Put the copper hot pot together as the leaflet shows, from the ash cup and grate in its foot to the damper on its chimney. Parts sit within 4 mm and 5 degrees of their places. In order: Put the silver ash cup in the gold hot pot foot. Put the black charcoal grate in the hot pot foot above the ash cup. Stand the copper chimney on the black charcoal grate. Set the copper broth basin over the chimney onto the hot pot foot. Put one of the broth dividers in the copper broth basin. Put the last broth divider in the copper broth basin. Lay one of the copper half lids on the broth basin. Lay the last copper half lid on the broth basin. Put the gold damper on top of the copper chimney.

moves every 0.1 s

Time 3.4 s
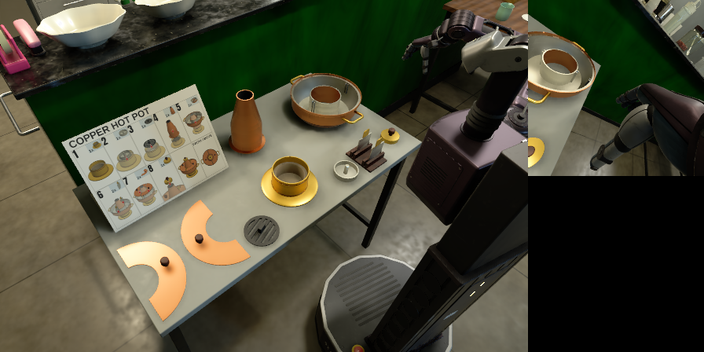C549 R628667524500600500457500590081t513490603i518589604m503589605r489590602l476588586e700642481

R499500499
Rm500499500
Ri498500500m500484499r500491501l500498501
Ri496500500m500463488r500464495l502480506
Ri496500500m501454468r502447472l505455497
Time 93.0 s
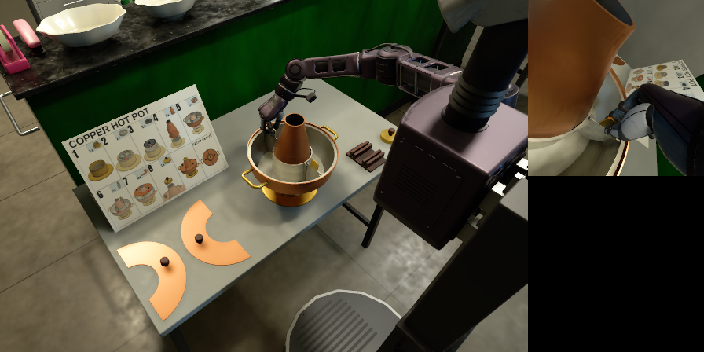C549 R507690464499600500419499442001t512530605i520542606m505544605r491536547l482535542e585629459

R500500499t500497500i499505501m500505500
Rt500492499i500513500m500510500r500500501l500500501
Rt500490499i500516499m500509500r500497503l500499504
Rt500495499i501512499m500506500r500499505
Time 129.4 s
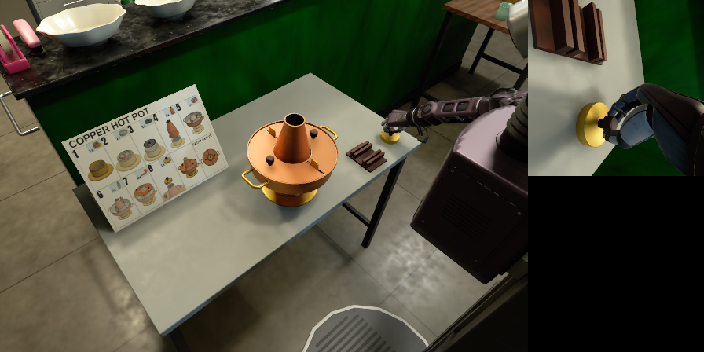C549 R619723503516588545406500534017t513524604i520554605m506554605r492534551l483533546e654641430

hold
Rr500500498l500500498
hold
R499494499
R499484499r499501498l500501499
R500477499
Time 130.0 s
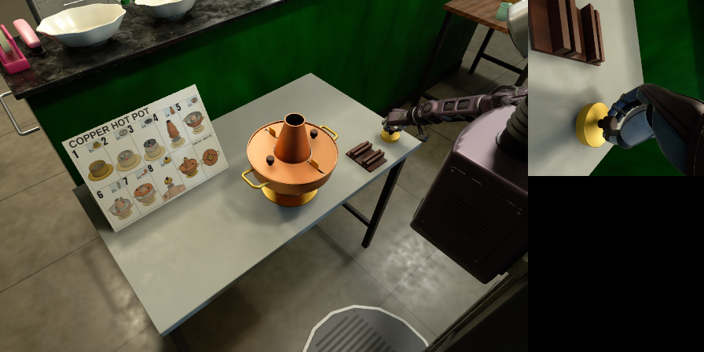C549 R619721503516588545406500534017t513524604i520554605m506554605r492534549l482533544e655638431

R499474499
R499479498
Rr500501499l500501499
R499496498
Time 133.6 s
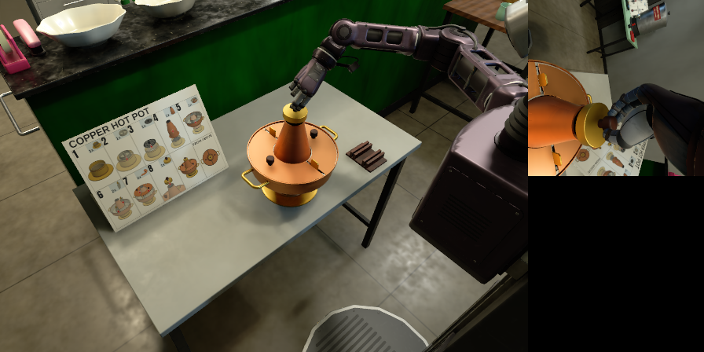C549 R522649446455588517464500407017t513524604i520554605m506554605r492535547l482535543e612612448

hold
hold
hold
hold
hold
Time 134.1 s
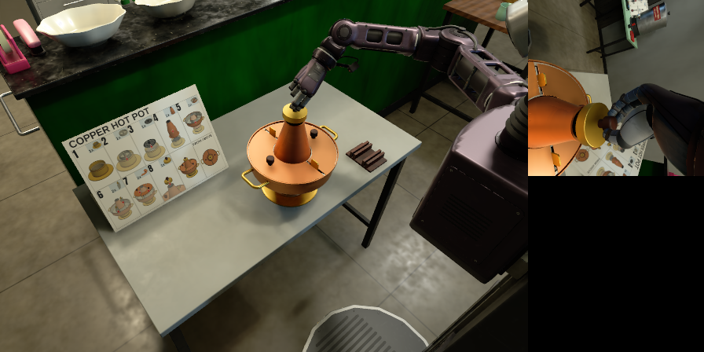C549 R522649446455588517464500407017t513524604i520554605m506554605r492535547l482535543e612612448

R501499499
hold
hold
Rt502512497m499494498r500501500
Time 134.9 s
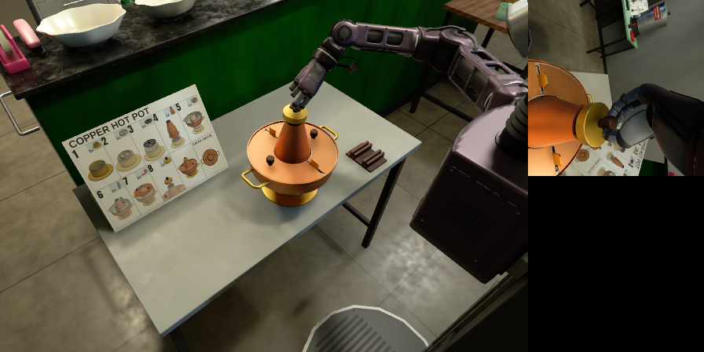C549 R522650446455588517464500407017t513524604i520554605m505553605r492536547l482535543e612612448

R500512498
R500513498
R500512498
R500511498
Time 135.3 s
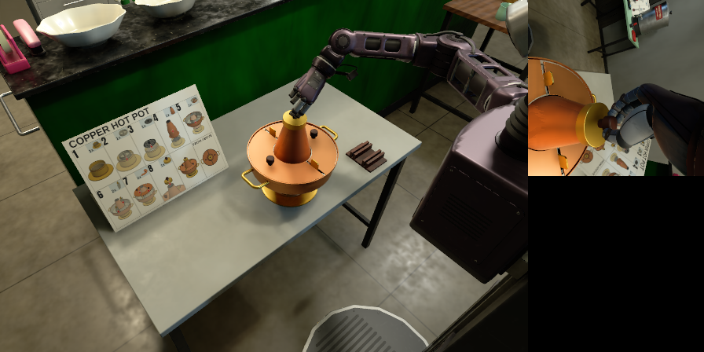C549 R522656446455588517464500407017t513524604i520554605m505553605r492536547l482535543e612615447

R500506498
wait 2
Rt500506498i500497499m500498499
Rt501500500i500501500m500499500
Rt500498500i500502500m500502500
Rt500496500i500504500m500504500
R500500499t500493500i500507500m500509500r500500501l500500501
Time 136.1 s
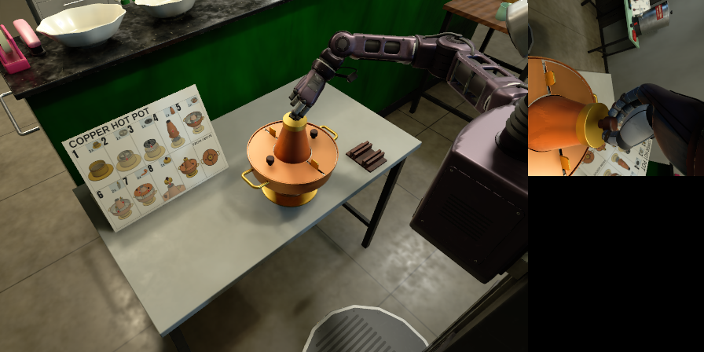C549 R523657446455588517464500407022t513521604i520556605m505555605r492536547l482535543e612616447

Rr500499504l500499503
Rt500497500r500499503
Rr500499505l501499504
R500494498i500501500r500499504
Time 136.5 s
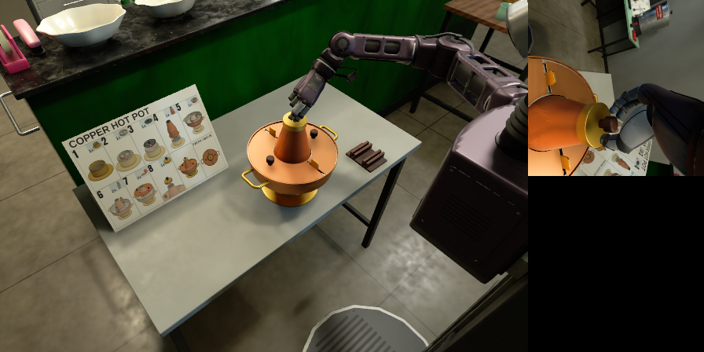C549 R523657446455588517464500407034t513516604i520562605m505563605r492535551l482534546e612616447

R500484498r500499504l500499503
R501471497r500500502l500499502
R504460493l500500501e505479502
R510459483r500500501l500500501e513477502
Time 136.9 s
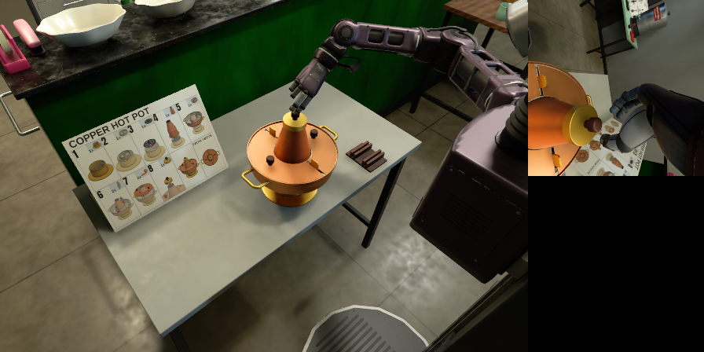C549 R523647445455588517464500407034t513516604i520563605m505563605r492534555l482533549e613611448

R519466470e521480502
R522478465500499499500e523489501
R520486470e519493500
R512492480
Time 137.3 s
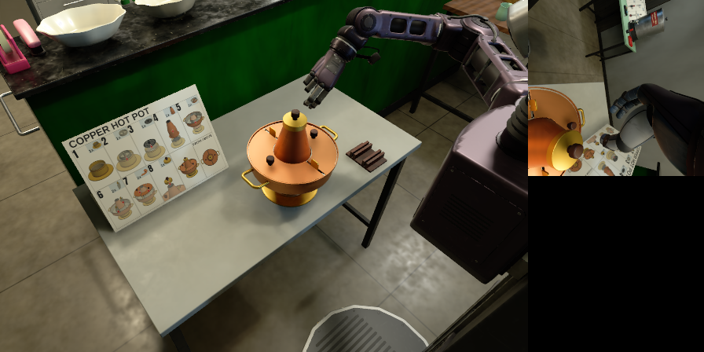C549 R531636434455588517465500406034t513516604i520563605m505563605r492534556l482533550e621605448

R505497490500500500500
hold
hold
hold
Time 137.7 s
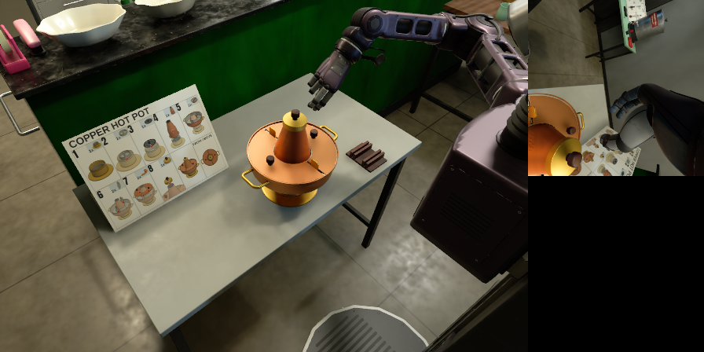C549 R532635431455588517465500406034t513516604i520563605m505563605r492534556l482533550e623605448

hold
hold
hold
hold
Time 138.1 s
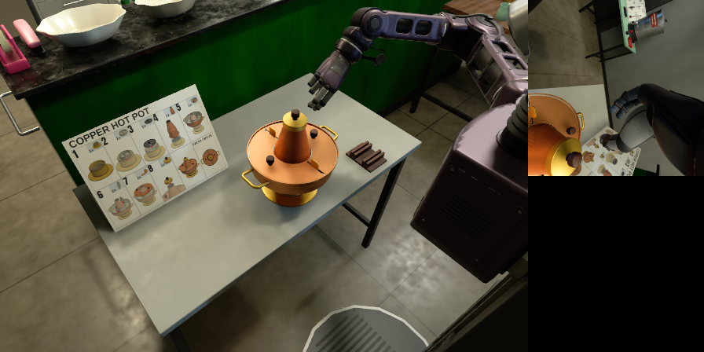C549 R532635431455588517465500406034t513516604i520563605m505563605r492534556l482533550e623605448

hold
hold
hold
hold
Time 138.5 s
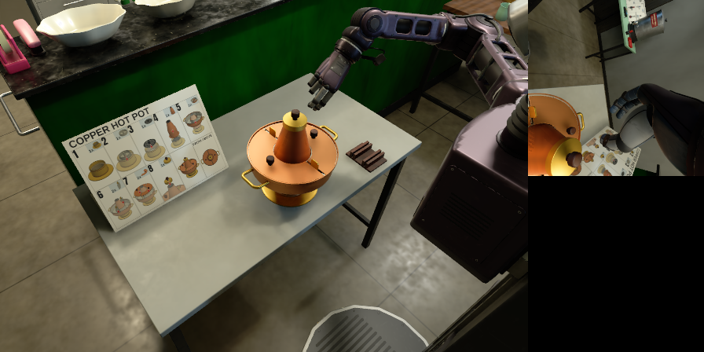C549 R532635431455588517465500406034t513516604i520563605m505563605r492534556l482533550e623605448

done
